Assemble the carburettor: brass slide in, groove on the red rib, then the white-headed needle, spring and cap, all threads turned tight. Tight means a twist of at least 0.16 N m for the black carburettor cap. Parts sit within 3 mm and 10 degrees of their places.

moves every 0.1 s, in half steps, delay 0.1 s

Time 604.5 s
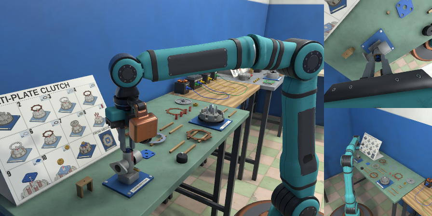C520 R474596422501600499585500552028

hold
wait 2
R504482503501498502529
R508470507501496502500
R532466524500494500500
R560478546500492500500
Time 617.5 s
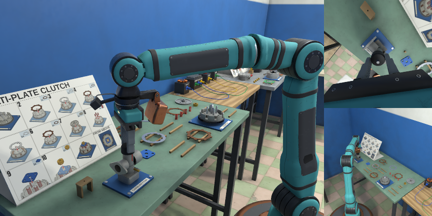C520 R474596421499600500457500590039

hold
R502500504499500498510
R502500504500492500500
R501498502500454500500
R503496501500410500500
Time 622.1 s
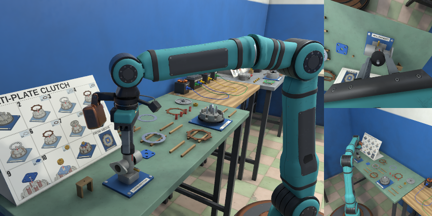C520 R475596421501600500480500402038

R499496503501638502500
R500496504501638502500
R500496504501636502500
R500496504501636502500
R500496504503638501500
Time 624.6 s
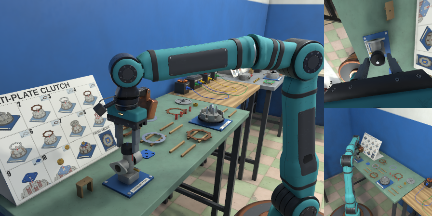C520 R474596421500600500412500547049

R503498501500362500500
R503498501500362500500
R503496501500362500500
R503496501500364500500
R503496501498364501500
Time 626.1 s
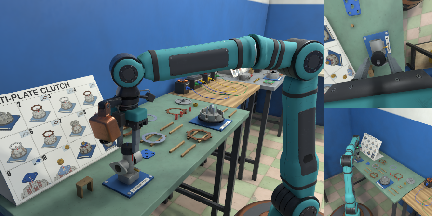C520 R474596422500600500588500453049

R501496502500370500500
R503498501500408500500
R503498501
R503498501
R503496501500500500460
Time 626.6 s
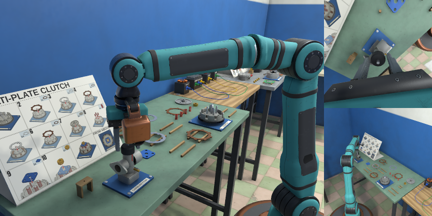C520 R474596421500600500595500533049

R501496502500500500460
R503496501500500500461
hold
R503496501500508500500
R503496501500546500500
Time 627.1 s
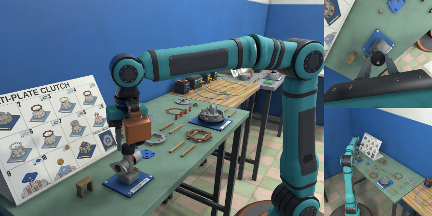C520 R474596421500600500594500533038

R503496501500592500500
R503496501500626500500
R501496502500636500500
R501496502500636500500
R501496502500638500500
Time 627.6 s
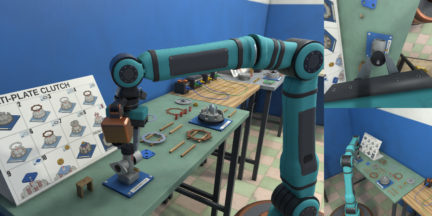C520 R474596421500600500595500470038

R501496502500638500500
R501496502500638500500
R501496502500636500500
R501496502500638500500
R501496502501638502500
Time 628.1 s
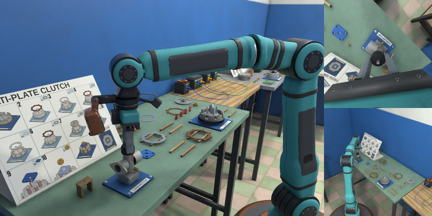C520 R475596421500600500522500402038

R501496502501638502500
R499496503501638502500
R499496503501638502500
R500496504501638502500
R500496504501636502500
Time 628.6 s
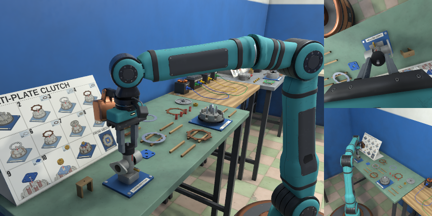C520 R475596421500600500426500433038

R500496504501636502500
R502496504500638500500
R502496504500638500500
R502496504500638500500
R502496504502638499500
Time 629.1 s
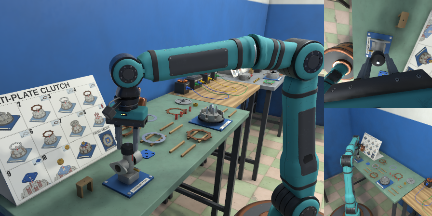C520 R474596421500600499405500530038

R502496504502630499500
R502496504500592500500
hold
hold
hold
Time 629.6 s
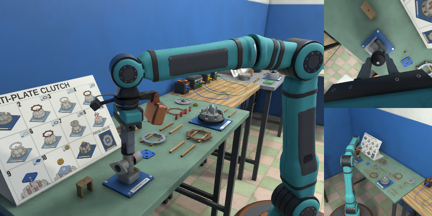C520 R474596421500600500457500590038

hold
R502496504500500500511
hold
R504496503
hold
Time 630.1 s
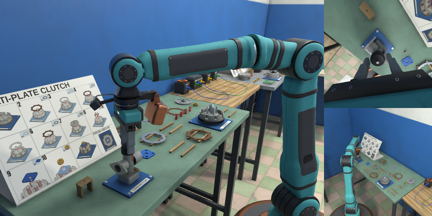C520 R474596421500600500457500590049

R503498501500476500500
R503498501500432500500
R501498502500394500500
R503496501501374502500
R503496501501370502500
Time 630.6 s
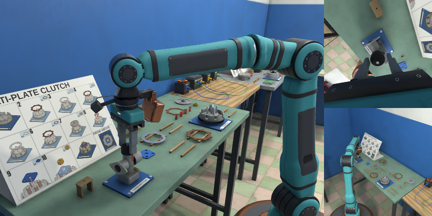C520 R474596421500600500431501572049

R503496501501368502500
R503498501500368500500
R503498501500368500500
R503498501500368500500
R504496503500368500500
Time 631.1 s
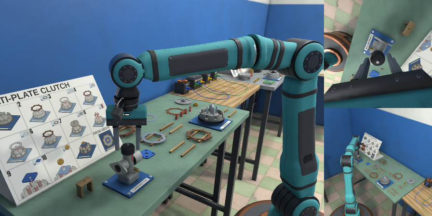C520 R474596421500600500402500481049

R504496503500370500500
R503496501500370500500
R503496501498370501500
R501498502498368501500
R501498502498368501500
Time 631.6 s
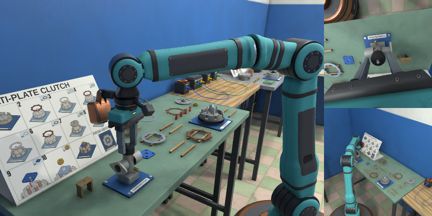C520 R474596421500600500462501407049

R501498502500368500500
R503496501500370500500
R503496501500370500500
R503496501498370501500
R503498501498368501500
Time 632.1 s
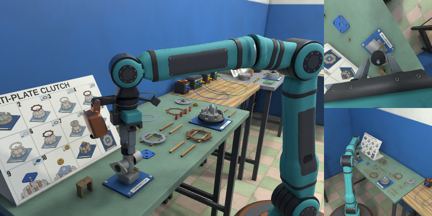C520 R474596421500600500558500418049

R504498503500368500500
R504498503500368500500
R503496501500370500500
R501496502500370500500
R501496502500394500500
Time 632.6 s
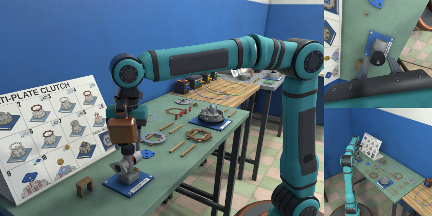C520 R474596421500600500600500505049

R503498501500434500500
R503498501
hold
hold
R503498501500502500460
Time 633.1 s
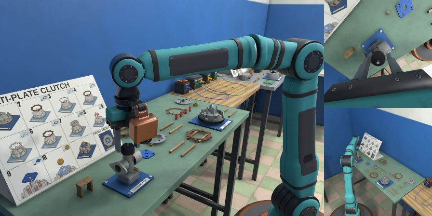C520 R474596421500600500586500551049

R503498501500500500460
R503498501500500500460
R503498501500500500490
R503498501500500500490
R503498501500500500490
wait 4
R503498501500544500500
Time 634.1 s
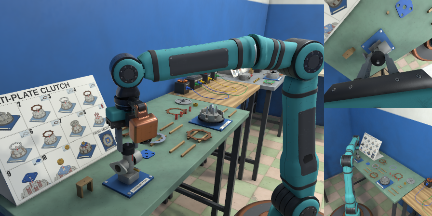C520 R474596421500600500586500551038

R503498501500590500500
R503498501500624500500
R503498501500630500500
R501496502500630500500
R501496502500632500500
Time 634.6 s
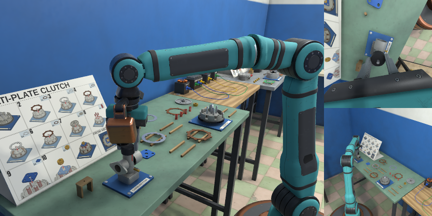C520 R474596421500600500598500482038

R501496502500632500500
R501496502498632501500
R501496502498632501500
R501496502498632501500
R501496502500632500500
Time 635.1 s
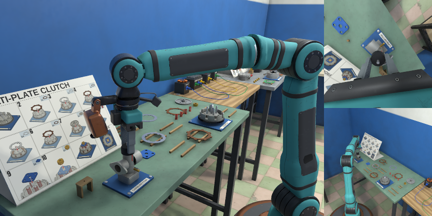C520 R475596421500600500538500407038

R501496502500632500500
R501496502500630500500
R501496502501630502500
R499496503501632502500
R500496504501632502500
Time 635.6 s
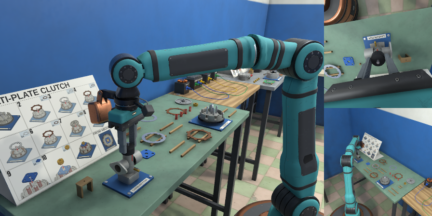C520 R475596421500600500443500418038

R500496504500632500500
R500496504501632502500
R502496504501632502500
R502496504501632502500
R502496504500630500500
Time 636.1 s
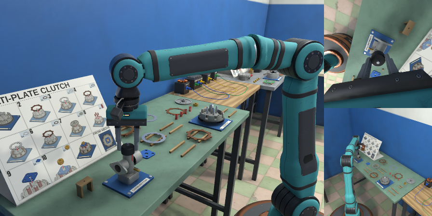C520 R474596421500600500400500504038

R502496504500632500500
R502496504500632500500
R502496504500628500500
R502496504500592500500
hold
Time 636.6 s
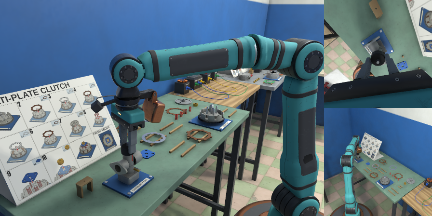C520 R475596421500600500447500585039

hold
hold
hold
R501496502501504502513
hold
hold
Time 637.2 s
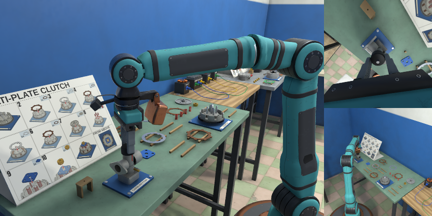C520 R475596421500600500456500590044

hold
R503492501500500500518
R503480501
R503460501
R501440502
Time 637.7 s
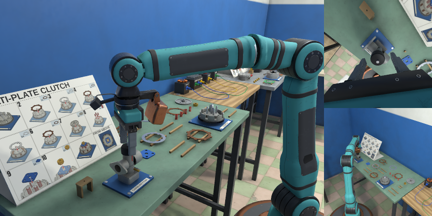C520 R474595421500600500457500590070

R503422501
R501408502
R504402503
R504404503
R504418503
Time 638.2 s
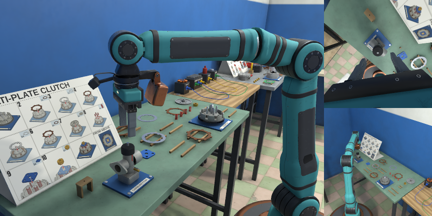C520 R474579421500600500457500590070

R503436501
R503458501
R503478501
hold
hold
